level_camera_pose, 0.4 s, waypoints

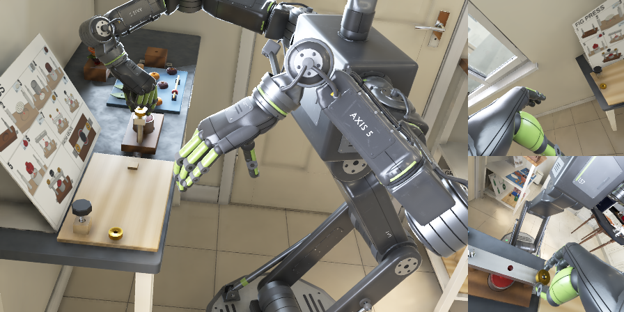R -154 686 1182, 1 100 3, 98 0 -22, 13, tips 16 28 124, 15 67 125, 6 45 63, -10 43 56, -22 42 51. L 36 481 660, 0 100 0, 97 0 26, 96, tips 15 12 123, 21 -106 124, 4 -106 125, -13 -107 122, -28 -104 102. Base. Camera 806, 7 56 83, 99 -13 0
R461671546501600503598500478013t500500500i500500500m500500500r500500500l500500500 L509620415500600500597500526096t500500500i500500500m500500500r500500500l500500500 B500500500

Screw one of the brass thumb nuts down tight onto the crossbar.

R461671545501600501586500448000t502511498i502486496l501499501
